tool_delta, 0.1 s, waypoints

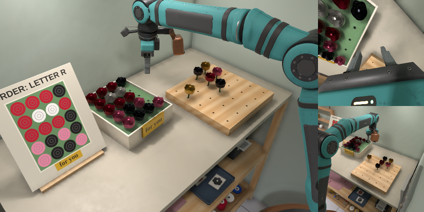R -42 568 955, -2 100 0, -5 0 100, 56. Camera 1515, 0 63 78, 100 -1 0

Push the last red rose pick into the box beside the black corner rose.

R409508498500497499500
